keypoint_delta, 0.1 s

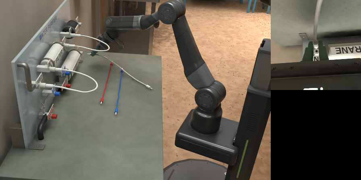R -201 800 1715, -65 76 4, -6 1 -100, 12. Base. Camera 890, 2 52 86, 100 -5 0

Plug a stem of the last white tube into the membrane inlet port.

R500500500500500488501500512 B500500500
